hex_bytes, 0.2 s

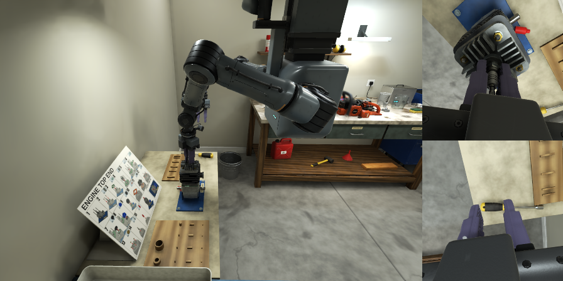R -53 470 1162, 0 97 -26, -100 1 2, 30. L -99 536 836, 0 100 0, -69 0 73, 18. Base. Camera 772, 0 46 89, 100 0 0

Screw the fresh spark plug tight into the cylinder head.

800800800800800800AE780080780E7E87FDD59E5B800800800
